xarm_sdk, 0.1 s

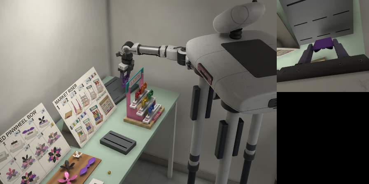R 855 340 916, 10 9 -99, 65 -76 0, 59. Base. Camera -1135 778 2113, 81 -22 -54, -26 -97 0
arm.set_servo_cartesian([854.8, 340.3, 916.0, -180.0, -7.9, 40.8])
arm.set_gripper_position(455)
base.move(0.0, 0.0, 0.0)

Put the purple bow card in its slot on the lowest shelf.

arm.set_servo_cartesian([841.6, 333.4, 962.0, -180.0, -7.9, 41.3])
arm.set_gripper_position(379)
base.move(0.1, 0.0, 0.0)
